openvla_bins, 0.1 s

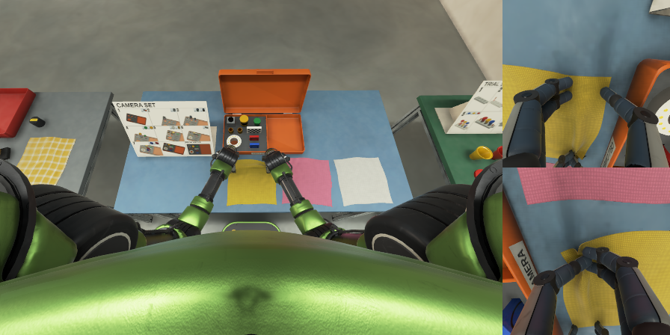R 97 0 1006, 0 39 92, 2 92 -39, 0, tips 0 -1 140, 12 3 144, -12 3 144. L -99 -15 1007, 0 39 92, -2 -92 39, 40, tips 0 29 145, 12 -28 146, -12 -28 147. Base. Head 0 69. Camera 953, 0 -36 -93

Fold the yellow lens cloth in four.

128 128 128 128 128 128 0 128 128 128 128 128 128 128 128 128 128 128 129 128 128 128 81 128 128 128 128 128 128 128 128 128 128 128 128 128 128
